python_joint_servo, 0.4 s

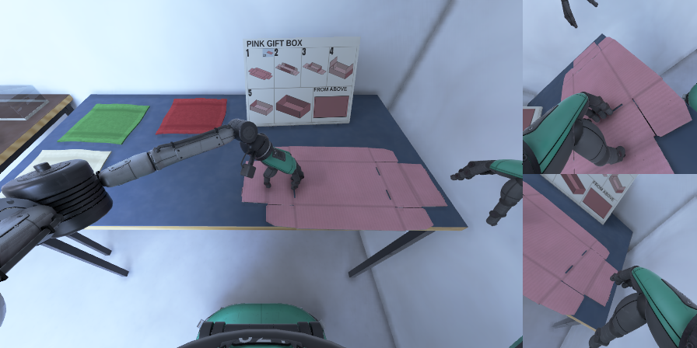R joints 4 137 -46 119 54 8 67, 376 -488 123, 0 0 -100, 100 0 0, 96, tips 15 -12 123, 21 106 124, 4 106 125, -13 107 122, -28 104 102. L joints 69 22 -78 80 88 -56 -43, 484 -60 17, 0 -1 -100, 2 100 -1, 60, tips 15 -10 124, 21 -84 126, 4 -86 125, -12 -85 122, -27 -84 111. Torso joints 241. Base. Head 0 44. Camera 136 -1 507, 62 0 -78, 0 -100 0
right.servo_j([0.066, 2.393, -0.805, 2.083, 0.937, 0.139, 1.174])
right.gripper.move(0.096)
right.move_thumb(0.015, -0.012, 0.123)
right.move_index(0.021, 0.106, 0.124)
right.move_middle(0.004, 0.106, 0.125)
right.move_ring(-0.013, 0.107, 0.122)
right.move_little(-0.028, 0.104, 0.102)
left.servo_j([1.199, 0.376, -1.365, 1.388, 1.543, -0.981, -0.757])
left.gripper.move(0.060)
left.move_thumb(0.015, -0.010, 0.124)
left.move_index(0.021, -0.084, 0.126)
left.move_middle(0.004, -0.086, 0.125)
left.move_ring(-0.012, -0.085, 0.122)
left.move_little(-0.027, -0.084, 0.111)
torso.move(0.241)
base.move(0.000, 0.000, 0.000)
head.move(0.000, 0.769)

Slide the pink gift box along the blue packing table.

right.servo_j([0.064, 2.393, -0.803, 2.082, 0.937, 0.138, 1.175])
left.servo_j([1.182, 0.537, -1.355, 1.485, 1.597, -0.994, -0.817])
left.gripper.move(0.059)
left.move_thumb(0.015, -0.009, 0.124)
left.move_middle(0.004, -0.081, 0.125)
left.move_little(-0.028, -0.088, 0.109)
head.move(0.003, 0.767)
